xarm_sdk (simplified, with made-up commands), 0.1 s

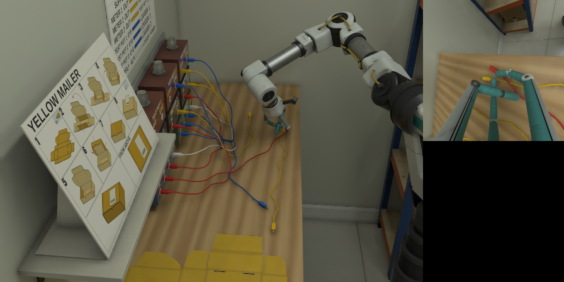R 222 -623 38, -47 -41 -79, 60 51 -62, 38, tips 0 53 154, 10 6 200, -9 6 200. Base. Camera 891 945 1038, -20 -82 -53, -97 25 -3
arm.set_servo_cartesian([222.4, -622.5, 38.2, -141.8, 0.2, 130.8])
arm.set_gripper_position(183)
arm.move_thumb(0.0, 53.0, 154.3)
arm.move_index(9.9, 5.9, 199.8)
arm.move_middle(-9.4, 5.9, 199.6)
base.move(0.0, 0.0, 0.0)

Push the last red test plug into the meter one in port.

arm.set_servo_cartesian([212.7, -624.1, 12.6, -142.4, -0.1, 133.1])
arm.set_gripper_position(181)
arm.move_thumb(0.0, 53.4, 154.7)
arm.move_index(9.9, 5.8, 199.8)
arm.move_middle(-9.1, 5.7, 199.5)
